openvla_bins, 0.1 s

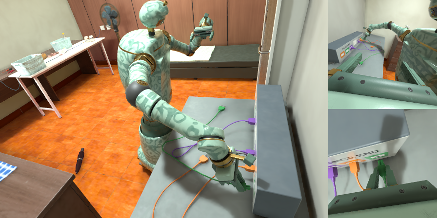R 253 249 616, 55 76 35, -37 60 -71, 20. L 225 -429 1140, -31 73 -60, -92 -7 39, 110. Base. Camera 1465, -18 -80 -57

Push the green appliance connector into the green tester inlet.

130 127 128 127 128 128 1 128 128 128 128 128 128 255 128 128 128
